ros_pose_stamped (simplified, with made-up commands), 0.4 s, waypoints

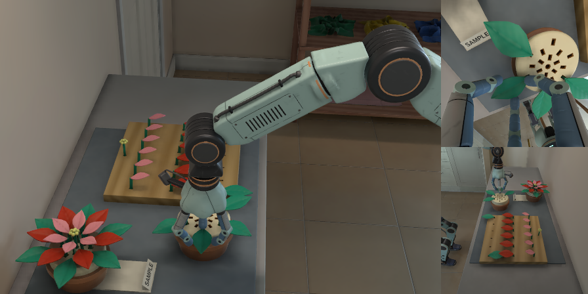R 598 25 108, 2 -6 -100, -82 -58 2, 43, tips 0 -32 146, 25 14 146, -24 15 147. Base. Camera 514 913 976, 5 -81 -59, -100 -7 2
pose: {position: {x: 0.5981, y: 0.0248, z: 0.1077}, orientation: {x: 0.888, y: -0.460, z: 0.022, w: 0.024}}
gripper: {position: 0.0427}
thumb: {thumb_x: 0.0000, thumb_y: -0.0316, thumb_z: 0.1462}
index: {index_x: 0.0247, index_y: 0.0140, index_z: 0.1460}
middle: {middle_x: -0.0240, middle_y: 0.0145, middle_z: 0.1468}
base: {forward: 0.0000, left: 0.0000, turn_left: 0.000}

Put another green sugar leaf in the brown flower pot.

pose: {position: {x: 0.5982, y: 0.0251, z: 0.1065}, orientation: {x: 0.888, y: -0.459, z: 0.019, w: 0.022}}
gripper: {position: 0.0399}
thumb: {thumb_x: 0.0000, thumb_y: -0.0306, thumb_z: 0.1463}
index: {index_x: 0.0234, index_y: 0.0134, index_z: 0.1466}
middle: {middle_x: -0.0230, middle_y: 0.0141, middle_z: 0.1467}
base: {forward: 0.0002, left: 0.0000, turn_left: 0.000}
